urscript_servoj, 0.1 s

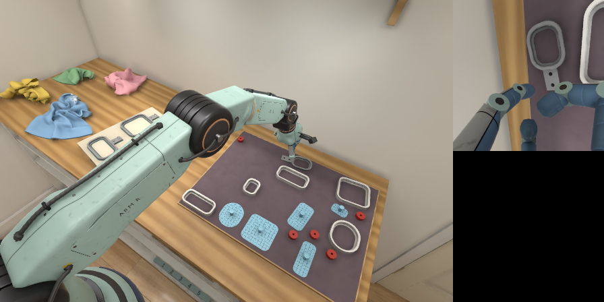R joints 11 65 50 -11 32 -146, 781 -186 920, 47 -21 -86, -67 55 -50, 10, tips 0 0 147, 17 10 108, -16 10 108. Torso joints 318. Base. Camera 81 -286 1551, 60 34 -72, 53 -85 4
servoj([0.1974, 1.1261, 0.8651, -0.1848, 0.5568, -2.5565])
rq_move(238)
set_thumb([0.000, 0.000, 0.147])
set_index([0.017, 0.010, 0.108])
set_middle([-0.016, 0.010, 0.108])
set_torso([0.318])
set_base([0.000, 0.000, 0.0000])

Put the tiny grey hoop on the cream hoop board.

servoj([0.2288, 1.1997, 0.8060, -0.1830, 0.4902, -2.7772])
